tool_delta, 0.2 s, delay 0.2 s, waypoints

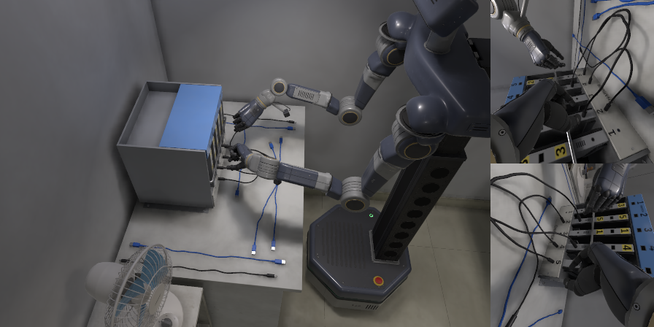R -48 1099 1115, -60 76 25, -43 -4 -90, 10, tips 15 29 124, 15 64 125, 6 44 74, -10 40 66, -22 39 59. L -75 1085 905, -77 63 12, -14 2 -99, 9, tips 15 -29 124, 15 -64 125, 6 -43 74, -10 -40 66, -22 -39 59. Base. Camera 1234, -1 77 64, 100 2 0

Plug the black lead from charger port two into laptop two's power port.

R500488498512502513501t500500500i500500500m500500500r500500500l500500500 L497501501501501499501t500500500i500500500m500500500r500500500l500500500 B500500500
